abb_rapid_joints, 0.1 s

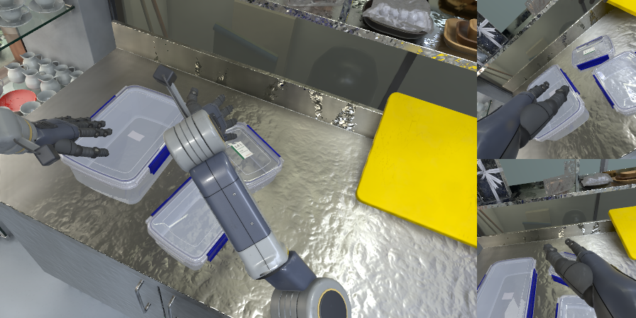R joints 4 92 -55 73 49 -84 94, 607 94 340, 18 64 -74, 94 -34 -7, 49, tips 69 87 86, 34 146 93, 6 157 98, -23 148 93, -49 123 83. L joints 65 93 -53 109 79 -97 41, 457 266 276, 0 0 -100, -100 0 0, 48, tips 68 -87 87, 34 -143 97, 6 -157 98, -23 -148 93, -49 -124 82. Torso joints 552. Camera 172 -167 843, 62 20 -76, 40 -91 9
T_ROB_R: MoveAbsJ [3.9,92.1,-54.5,73.2,48.6,-84.0,94.1], vmax, fine, tool0;
T_ROB_R: g_MoveTo 49.4;
T_ROB_R: Set_thumb [69.1,87.2,86.1];
T_ROB_R: Set_index [34.1,146.2,92.8];
T_ROB_R: Set_middle [6.0,157.0,97.6];
T_ROB_R: Set_ring [-22.8,147.8,93.4];
T_ROB_R: Set_little [-49.2,122.7,83.4];
T_ROB_L: MoveAbsJ [64.8,92.9,-53.4,109.2,79.2,-96.5,40.6], vmax, fine, tool0;
T_ROB_L: g_MoveTo 47.9;
T_ROB_L: Set_thumb [68.2,-87.2,87.1];
T_ROB_L: Set_index [34.0,-143.4,96.7];
T_ROB_L: Set_middle [6.0,-156.8,98.1];
T_ROB_L: Set_ring [-23.0,-148.0,93.4];
T_ROB_L: Set_little [-49.3,-123.9,81.9];
Set_torso [551.5];

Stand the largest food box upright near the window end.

T_ROB_R: MoveAbsJ [6.3,91.5,-58.0,71.7,54.0,-83.6,100.8], vmax, fine, tool0;
T_ROB_R: g_MoveTo 49.6;
T_ROB_R: Set_thumb [69.3,87.1,86.3];
T_ROB_R: Set_middle [6.0,157.5,98.0];
T_ROB_R: Set_ring [-23.1,147.7,93.4];
T_ROB_R: Set_little [-49.6,123.5,82.5];
T_ROB_L: MoveAbsJ [65.0,92.6,-53.7,109.5,78.9,-96.3,40.6], vmax, fine, tool0;
T_ROB_L: g_MoveTo 48.1;
T_ROB_L: Set_thumb [69.0,-87.1,86.8];
T_ROB_L: Set_index [34.4,-146.0,93.3];
T_ROB_L: Set_middle [6.0,-156.7,98.3];
T_ROB_L: Set_ring [-22.6,-147.6,93.6];
T_ROB_L: Set_little [-49.4,-124.1,81.9];
Set_torso [554.5];
